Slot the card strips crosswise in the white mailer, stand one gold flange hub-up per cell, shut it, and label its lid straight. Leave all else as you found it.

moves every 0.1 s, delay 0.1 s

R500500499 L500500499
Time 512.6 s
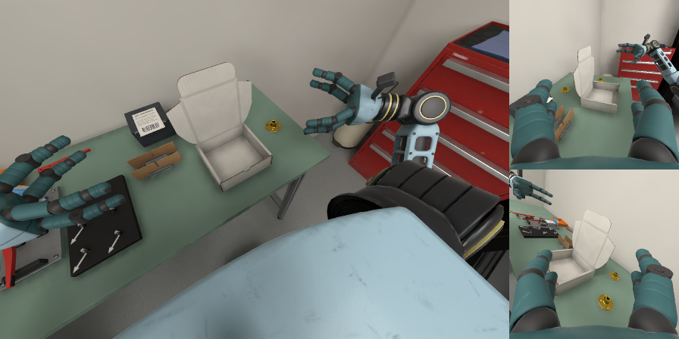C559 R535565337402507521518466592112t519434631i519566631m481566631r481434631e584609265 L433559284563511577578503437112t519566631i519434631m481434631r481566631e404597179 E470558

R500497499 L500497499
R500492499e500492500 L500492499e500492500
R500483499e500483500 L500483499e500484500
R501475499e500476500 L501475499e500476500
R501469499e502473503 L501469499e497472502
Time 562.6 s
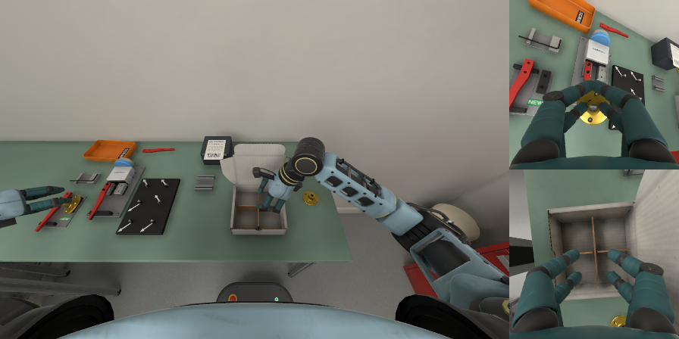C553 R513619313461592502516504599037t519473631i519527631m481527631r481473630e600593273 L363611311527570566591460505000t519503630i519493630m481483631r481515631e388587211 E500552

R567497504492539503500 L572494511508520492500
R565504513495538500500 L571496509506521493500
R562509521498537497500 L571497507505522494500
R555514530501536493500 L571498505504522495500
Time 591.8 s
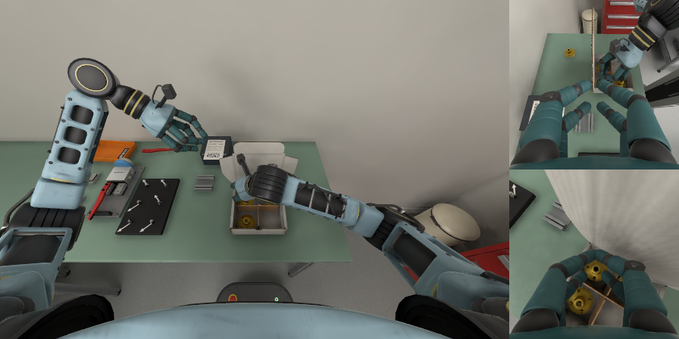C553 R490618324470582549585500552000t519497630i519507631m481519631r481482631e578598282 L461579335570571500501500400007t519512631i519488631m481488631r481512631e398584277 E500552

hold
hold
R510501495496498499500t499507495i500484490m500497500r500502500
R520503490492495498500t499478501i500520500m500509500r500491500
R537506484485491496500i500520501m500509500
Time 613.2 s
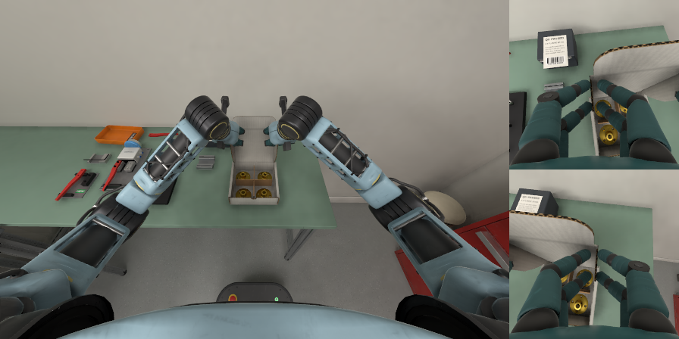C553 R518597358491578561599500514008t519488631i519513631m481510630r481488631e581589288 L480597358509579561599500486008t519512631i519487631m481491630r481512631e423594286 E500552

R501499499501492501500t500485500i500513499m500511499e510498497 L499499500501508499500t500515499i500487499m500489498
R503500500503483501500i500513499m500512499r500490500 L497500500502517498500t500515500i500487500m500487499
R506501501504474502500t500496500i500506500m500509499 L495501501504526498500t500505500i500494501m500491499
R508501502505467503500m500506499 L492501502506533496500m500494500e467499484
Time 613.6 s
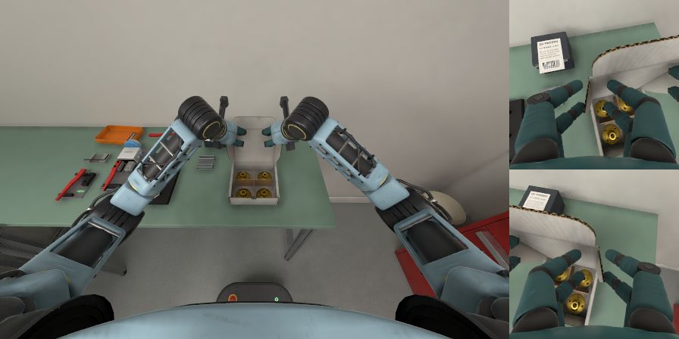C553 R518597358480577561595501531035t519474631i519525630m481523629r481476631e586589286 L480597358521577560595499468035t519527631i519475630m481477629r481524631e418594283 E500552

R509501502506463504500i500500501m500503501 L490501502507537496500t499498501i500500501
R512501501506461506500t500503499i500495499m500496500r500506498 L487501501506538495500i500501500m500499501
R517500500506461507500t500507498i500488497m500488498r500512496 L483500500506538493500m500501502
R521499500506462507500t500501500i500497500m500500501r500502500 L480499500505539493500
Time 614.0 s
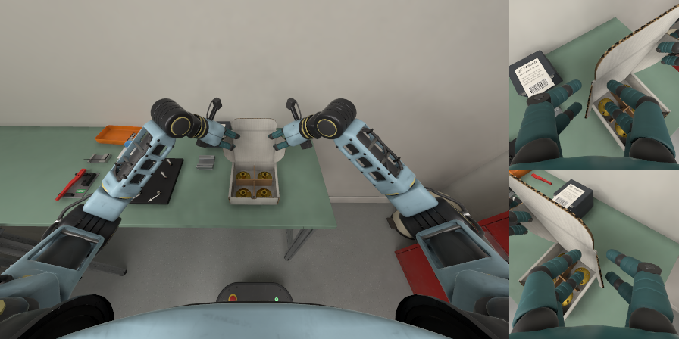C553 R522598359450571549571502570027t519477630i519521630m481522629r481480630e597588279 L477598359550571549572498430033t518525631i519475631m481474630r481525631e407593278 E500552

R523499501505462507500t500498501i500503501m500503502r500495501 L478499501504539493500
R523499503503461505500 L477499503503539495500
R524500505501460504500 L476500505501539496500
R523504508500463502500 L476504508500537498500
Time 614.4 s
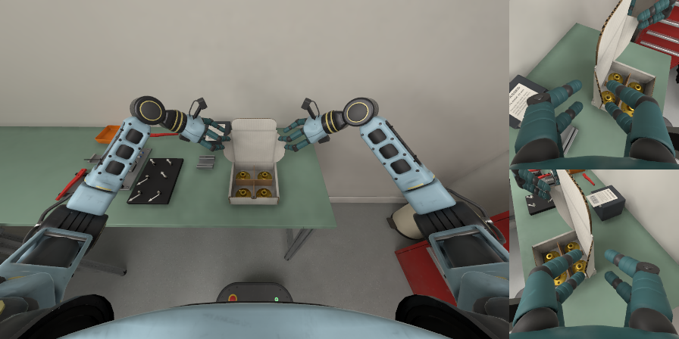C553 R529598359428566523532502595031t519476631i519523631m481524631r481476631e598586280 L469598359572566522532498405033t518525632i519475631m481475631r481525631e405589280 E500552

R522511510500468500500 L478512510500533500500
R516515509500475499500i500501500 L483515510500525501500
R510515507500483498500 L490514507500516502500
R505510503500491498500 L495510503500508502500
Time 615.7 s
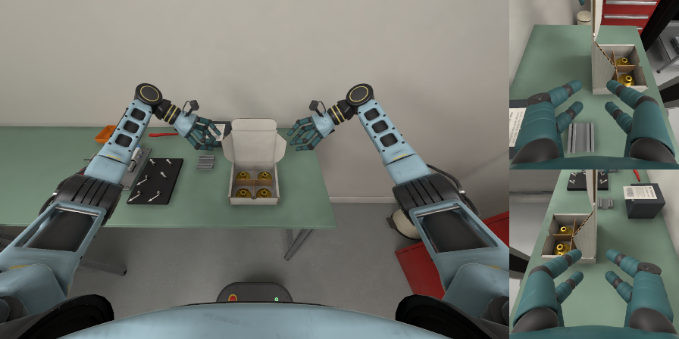C553 R534604362426567495495502600033t519476631i519525631m481525631r481476631e588579290 L464604362574567494495497400033t518525632i519475631m481475631r481525631e414581290 E500552

R480499493500495500500 L520499492501506500500
R478499491500495500500 L522499492500505500500
R477500493500496500500 L523499493500504500500t501500499
R477500495500497500500 L522500496500503500500
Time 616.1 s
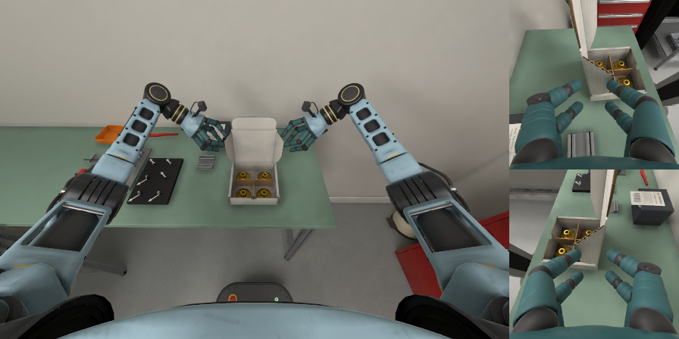C553 R528604360426567490489502599033t519475631i519525631m481525631r481476631e585580292 L471604360573567490488498401033t518525632i519475631m481475631r481525631e417581292 E500552

R479500498 L521500498
R481499499 L518500499
R485499499 L515499498t500499500i500501500m500502500r500498500
R490499498i500499500 L510499498t500496499i500507498m500507498r500493498
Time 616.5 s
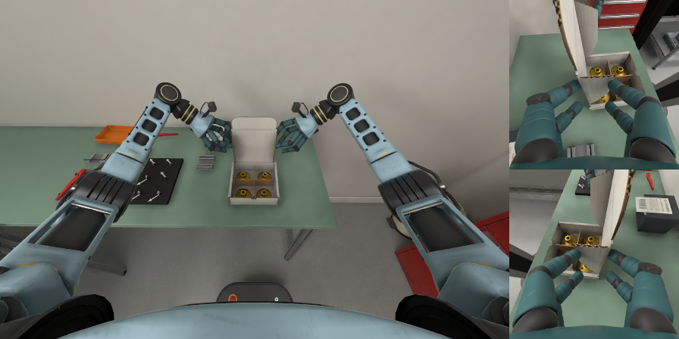C553 R521604360427567489487502599035t519475631i519525631m481525631r481476631e581580293 L477604360573567488486498401035t519526631i519475631m481475631r481525631e420581293 E500552

R494499498t500502500 Lt500492498i500513496m500513496r500487496
L503499498t500492498m500512496r500488496
Lt500494499i500508498m500506498r500494498
Rt500501500 L501499498t500496500i500506500m500500501r500500501
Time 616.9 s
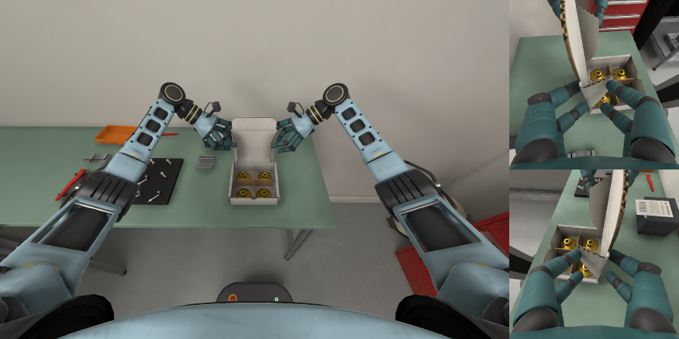C553 R519604360427567489487502599033t518475631i519525631m481525631r481476631e581580293 L479604360573567488486498401028t519523630i519478630m481487628r481513628e421582293 E500552

Lt500498500i500503500m500496502r500504502
Ri500495500m500495500r500504500 Lt500496499i500506499m500498501r500502501
R498500499 L502499499t500489496i500517494m500509496r500490496
R496500500501500500500t501500500i500495500m500495500r500504500 L504499499t500488496i500518494m500512495r500488495
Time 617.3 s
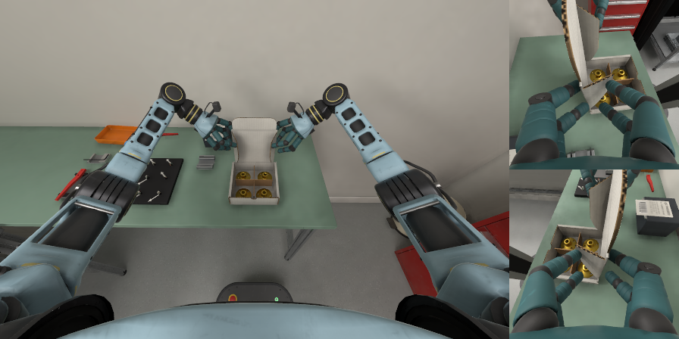C553 R519604360427567489487502599031t518475631i519523631m481523631r481477631e581580293 L479604360573567489486498401029t518523631i519478630m481485629r481515629e421582293 E500552

R493499501i500501500m500495500r500504500 L507499500t500486496i500520493m500513495r500487495
R492499502t500501500r500504500 L509499501500501499500t500489497i500517494m500510497r500490497
R493499502t500506499i500492498m500493498r500506499 L508499501t500489497i500517494m500509497r500491497
Rt500507498i500490497m500493497r500506498 Lt500489497i500517494m500511496r500489496
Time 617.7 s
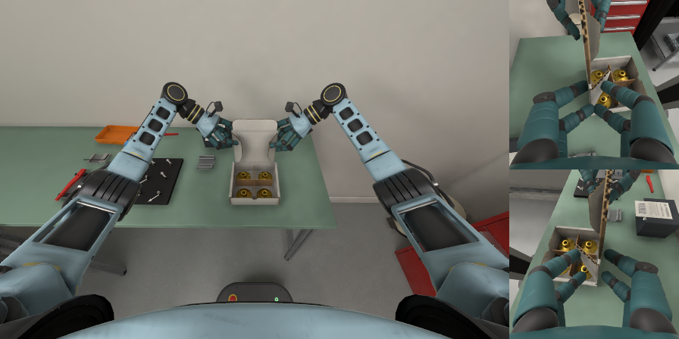C553 R516604361427567489486501599030t518475631i519521631m481517631r481483631e579580294 L482604361574567488486498401009t518514628i519488628m481494626r481506627e423581294 E500552

R498499499500500501500t500508498i500488497m500492497r500506498 L503499499t500488496i500517493m500512494r500487494
Rt500507498i500491497m500493497r500507497 Lt500488495i500519491m500514493r500485492
R499499498500500500500t500507499i500493498m500493498r500507498 Lt500492497i500513495m500511495r500489495
Rt500507498i500493498m500494498r500507498 Lt500497500i500505499m500506498r500494498
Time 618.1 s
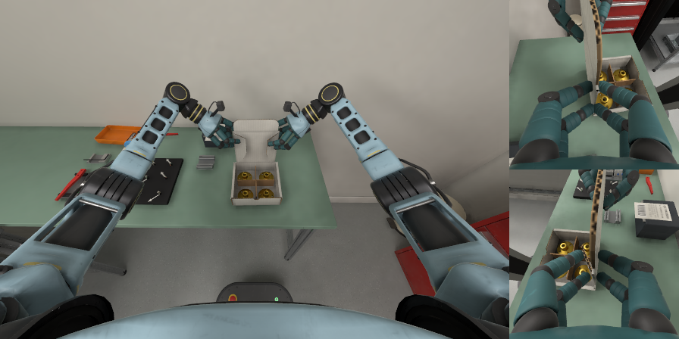C553 R516604361426567489486501599014t518481630i519511628m481509628r481489628e579580294 L482604361574567488485498401000t519510628i519494627m481495627r481506627e424581294 E500552

R500499499t500508498i500492498m500493498r500507498 Lt500499501i500500501m500502500r500498500
Rt500508498i500490497m500492497r500509497 Lt500502502i500495503m500497502r500503502
Rt500507498i500490496m500491497r500511496 Lt500502501i500495502m500496502r500504502
Rt500506498i500489495m500490496r500513495
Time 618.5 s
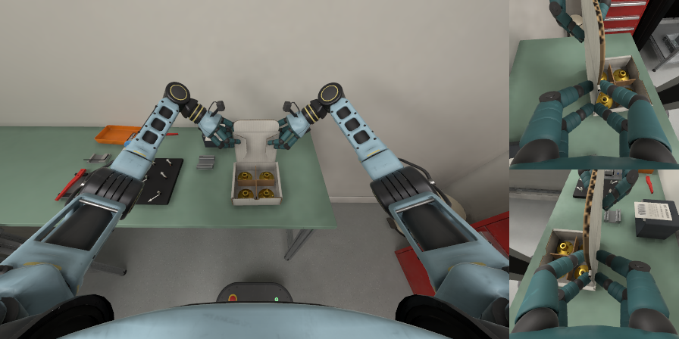C553 R516604361427567489486501599006t518486629i519509628m481506628r481490629e578580294 L482604361574567488485498401006t519513630i519491629m481493628r481508629e423581294 E500552

Rt500503499i500491496m500493497r500510496 Lt500501500m500497501r500503501
R500498498t500498501i500496499m500498499r500505498 L499499498t500503501i500495501m500492502r500507502
R503498498t500496501i500499500m500501500r500502499 L497499498m500493502
R507498497t500495502i500501501m500503502r500500499 L492499498i500496501
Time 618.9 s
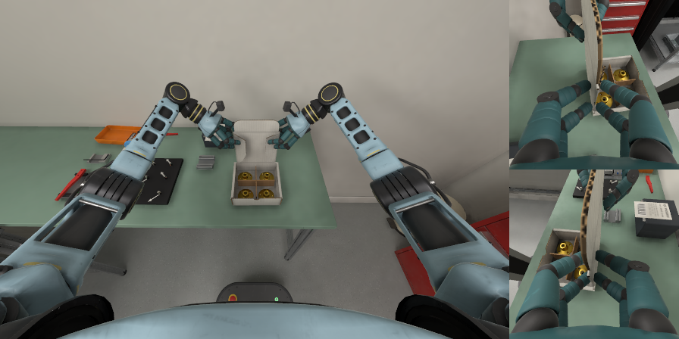C553 R516604361427567489486502599005t518487629i519508629m481506628r481490629e579580294 L482604361574566488485498401014t519517631i519487630m481487630r481513630e423581294 E500552

R514499497t500496501i500502500m500504501r500499500 L486500497
R521499496500501500500i500502500m500504501r500499500 L480500497500498500500
R528500495500503500500t500499500m500503501r500498501 L473500495500496500500r500501500
R533500494500506500500t500503499i500496499m500499500r500501500 L468499494500493500500
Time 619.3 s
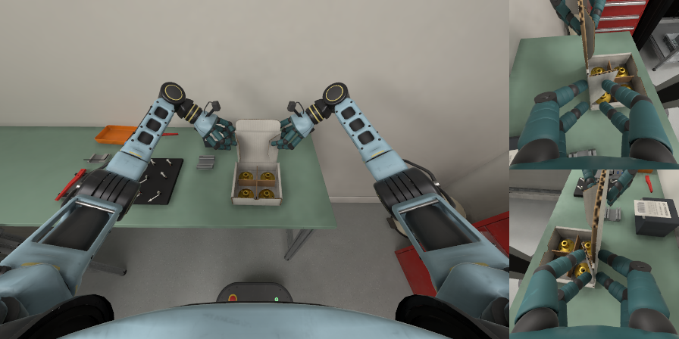C553 R523604360426567490488501599017t518481631i519513630m481511629r481488629e583580292 L476604360574566489487498401018t519517632i519484631m481484631r481516631e419582292 E500552

R537499493500510500500t500505499i500493498m500496499r500503499e530505483 L463499494500490500500t500499500
R535499493500511500500t500506498i500495498m500497498r500505498 L464499494500489500500
R529499494500510500500t500500501i500506502m500507502r500495502 L471499494500490500500
R520499495500507500500m500508502 L480499496500493500500
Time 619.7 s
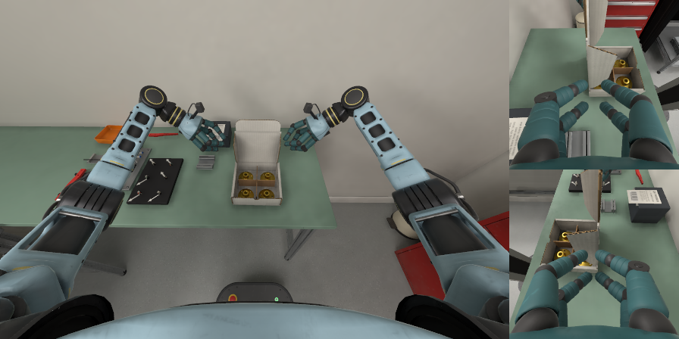C553 R533603359426567498498501600006t518486629i519508629m481508629r481491628e593582286 L465603359575567498498499400017t519517631i519484631m481484631r481516631e410585286 E500552

hold
L496500499
hold
Rr500499500
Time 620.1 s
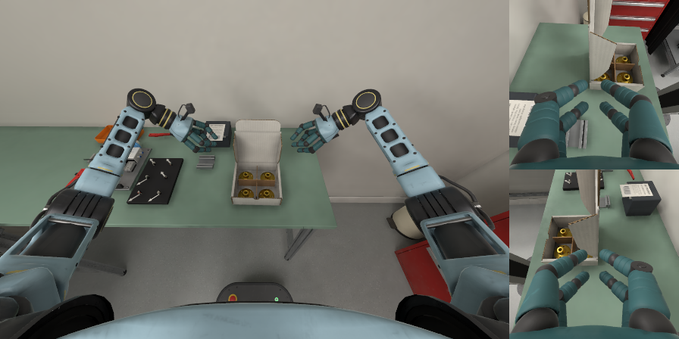C553 R537604359426567502503501600016t518483631i519516631m481516631r481484631e595583284 L461603359575567501503498400017t519517631i519484631m481484631r481516631e408586284 E500552

L500499498
R498496498t500501499i500497499m500498499r500503499 L501500501500498500500t500509500i500491500m500491500r500509500
R493489498499499500500t500505498i500491497m500493498r500508497 L503502510500493500500t500521500i500479500m500479500r500521500
R484478498499498499500t500501500i500497499m500498500r500502499 L508504523501488500500t500531500i500469500m500468500r500531500
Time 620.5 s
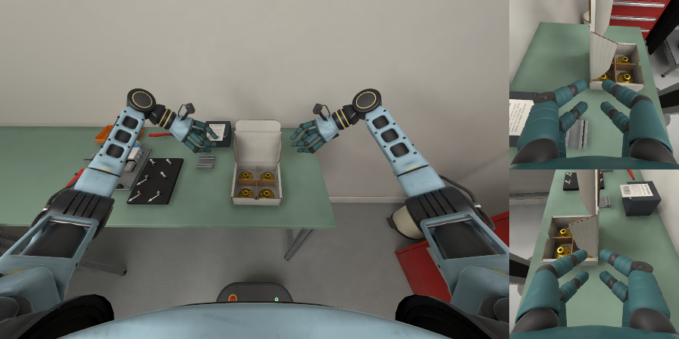C553 R536602359426567501503501600013t518485630i519514630m481514630r481486630e595582285 L461604360575567503505498400032t519525632i519476631m481477632r481524632e409586285 E500552

R471464498498496499500t500505498i500492497m500493497r500507497 L514504540504482500500t500535500i500462500m500462500r500538500
R459455499499496498500t500499501i500504501m500503501r500497501 L522501551505479501500t500529499i500467499m500467499r500533499
R451453501r500497502 L533494553502479504500t500518499i500478499
R446455504500500499500r500495502 L545488545499482505500t500509499
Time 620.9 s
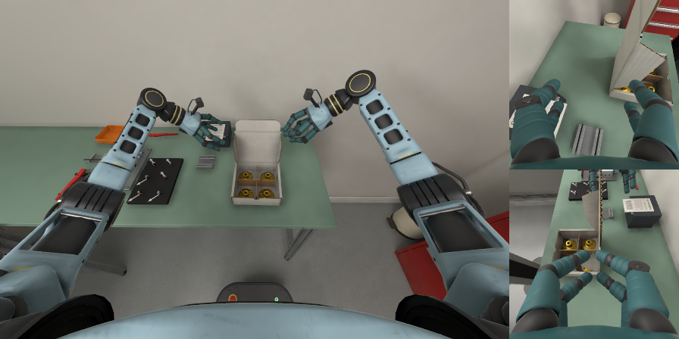C553 R524589358427569497499503600010t518486630i519512630m481513630r481488630e588577292 L468605376571567520527501404108t519562632i519438632m481438632r481562632e417583290 E500552

R443458505501502500500 L557486530497487503500
R445462504503503500500i500502501m500501501 L559489515497491500500
R456470502504503499500 L550493504499495498500e526492508
R469479501 L535496498501497498500
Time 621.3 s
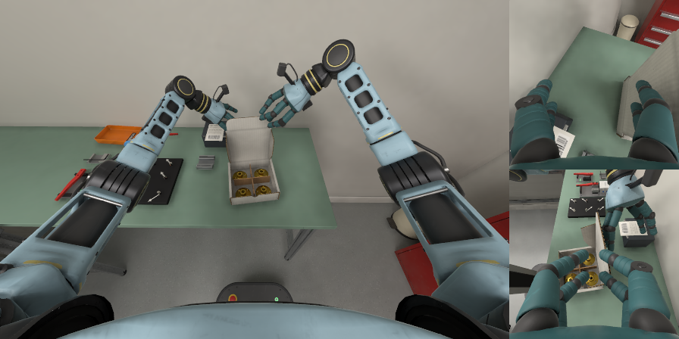C553 R505576360428570500501501600014t518485631i519515631m481515631r481485631e577570298 L487601385567569526538497408112t519566631i519434631m481435631r481566631e430577297 E500552

R484489500502501500500 L519498497
hold
hold
Ri500499500
